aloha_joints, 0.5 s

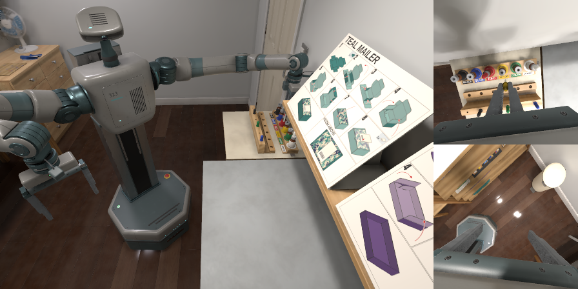R joints -25 120 31 127 -66 76 -132, 436 -372 235, 0 0 -100, 0 -100 0, 128. L joints 74 72 -55 79 82 -108 53, 553 644 176, 0 -1 -100, 75 -66 0, 14. Torso joints 647. Base. Camera 1061 -334 856, -55 51 -66, 68 73 0
[1.292, 1.255, -0.965, 1.381, 1.427, -1.886, 0.925, 0.11, -0.428, 2.100, 0.544, 2.215, -1.149, 1.331, -2.295, 1.00, 0.647, 0.000, 0.000, 0.000]

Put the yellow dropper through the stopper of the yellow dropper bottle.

[1.306, 1.230, -0.968, 1.277, 1.374, -1.874, 0.836, 0.09, -0.427, 2.100, 0.544, 2.215, -1.148, 1.332, -2.295, 1.00, 0.647, 0.000, 0.000, 0.000]
